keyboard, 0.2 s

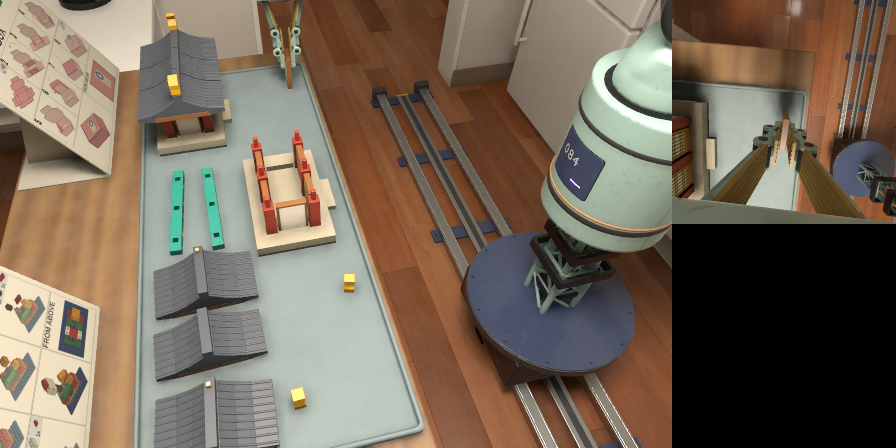R -125 689 1130, 0 100 0, 99 0 17, 11. Camera 771, 0 76 65, 100 0 0

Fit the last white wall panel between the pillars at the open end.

> x11
